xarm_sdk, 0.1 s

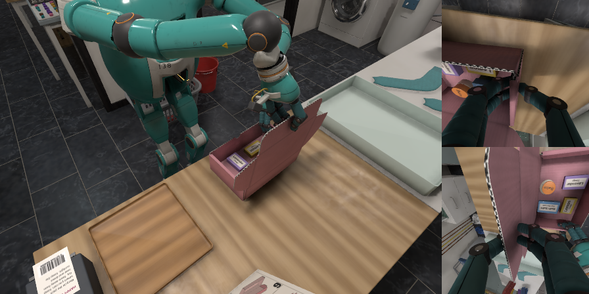R 694 0 1062, 30 27 -92, -95 1 -30, 0, tips 0 -6 145, 12 10 146, -12 9 146. L 556 122 855, 37 -13 -92, 0 99 -14, 3, tips 0 11 145, 12 -9 146, -12 -10 146. Base. Camera 932 -398 1480, -52 40 -75, 63 78 -2
right.set_servo_cartesian([693.7, -0.2, 1061.5, -161.6, 15.0, -85.5])
right.set_gripper_position(0)
right.move_thumb(0.0, -5.9, 145.5)
right.move_index(11.5, 10.4, 146.3)
right.move_middle(-11.5, 8.6, 146.4)
left.set_servo_cartesian([556.4, 121.9, 855.2, -171.1, 21.3, -176.5])
left.set_gripper_position(23)
left.move_thumb(0.0, 11.4, 144.7)
left.move_index(11.5, -8.5, 146.3)
left.move_middle(-11.5, -9.8, 146.1)
base.move(0.0, 0.0, 0.0)

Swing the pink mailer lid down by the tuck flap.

right.set_servo_cartesian([691.9, -0.6, 1059.2, -157.3, 14.6, -84.6])
right.move_thumb(0.0, 16.9, 131.5)
right.move_index(11.5, -8.9, 137.5)
right.move_middle(-11.5, -8.7, 137.9)
left.set_servo_cartesian([556.0, 122.3, 851.7, -171.0, 21.3, -176.5])
left.set_gripper_position(0)
left.move_thumb(0.0, -11.6, 132.3)
left.move_index(11.5, 9.5, 137.1)
left.move_middle(-11.5, 7.5, 137.8)
base.move(0.2, 0.1, 0.0)
